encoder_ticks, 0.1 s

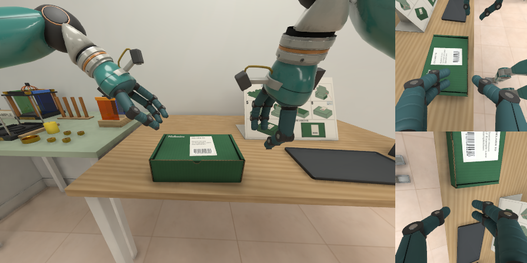R joints 58 39 -34 118 49 -114 63, 464 -148 942, 33 -3 -94, 94 -1 33, 40, tips 0 -29 146, 12 28 147, -12 28 147. L joints 59 48 -33 92 96 -78 43, 507 99 960, 1 -66 -75, -100 0 -2, 40, tips 0 29 145, 12 -28 147, -12 -28 147. Torso joints 475. Base. Head 0 24. Camera 200 0 1062, 92 0 -40, 0 -100 0
2705,2497,1662,3395,2611,756,2769,40,0,-29,146,12,28,147,-12,28,147,2718,2599,1676,3094,3141,1159,2534,40,0,29,145,12,-28,147,-12,-28,147,475,0,0,2048,2047,2318

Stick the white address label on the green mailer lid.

2705,2496,1661,3399,2611,752,2773,40,0,-29,146,12,28,147,-12,28,147,2717,2598,1675,3093,3140,1160,2534,40,0,29,146,12,-28,147,-12,-28,147,475,0,0,2048,2046,2318
